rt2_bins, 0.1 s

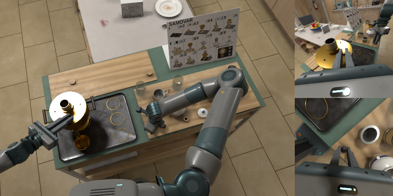R 419 -242 28, 0 0 -100, 65 -76 -1, 25. L 526 139 228, 52 -74 -43, -82 -58 0, 11. Base. Camera 52 -95 1294, 40 -12 -91, -29 -96 0

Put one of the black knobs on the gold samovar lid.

0 128 128 129 128 128 128 220 128 128 128 128 128 128 255 128 128 128
